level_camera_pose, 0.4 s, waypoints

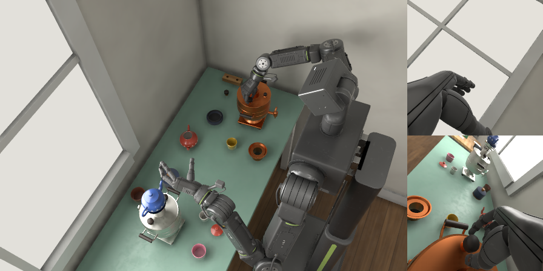R 83 1515 1157, 1 100 -1, -80 0 -60, 18, tips 5 17 104, 20 58 105, 5 38 58, -8 35 52, -18 33 46. L -184 1109 609, -28 -2 96, 92 30 27, 81, tips 13 10 103, 18 -89 104, 3 -90 105, -11 -90 102, -24 -88 86. Base. Camera 1748, -8 84 54, 100 9 0
R521879539501600499420500440018t500500500i500500500m500500500r500500500l500500500 L454777402472498596592530527081t500500500i500500500m500500500r500500500l500500500 B500500500

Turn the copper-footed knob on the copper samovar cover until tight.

R521879539501600499420500440000t502519499i500481496m500500499
